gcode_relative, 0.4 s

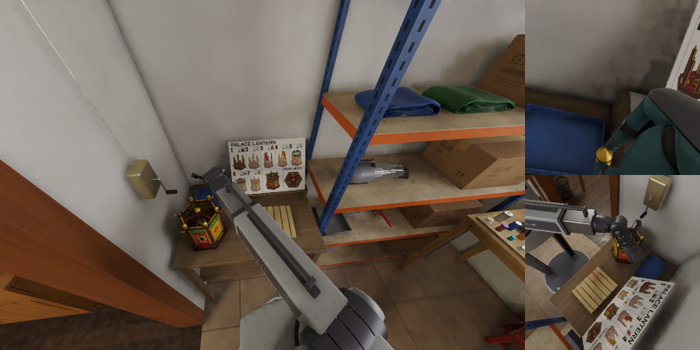R 647 361 203, 2 30 -95, 96 -28 -7, 0, tips 16 33 122, 16 58 122, 7 32 70, -8 29 64, -17 31 56. Base. Camera 36 166 880, 71 -5 -70, -7 -100 0

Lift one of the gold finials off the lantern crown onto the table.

G91 G1 X-20.1 Y-27.2 Z-49.6 A-3.0 B10.0 C11.9 S0.0
M100 (thumb) -1.2 -0.5 0.3
M100 (index) -0.8 1.1 0.5
M100 (middle) -0.1 0.3 1.1
M100 (ring) -0.1 1.5 0.8
M100 (little) 0.6 0.0 1.3
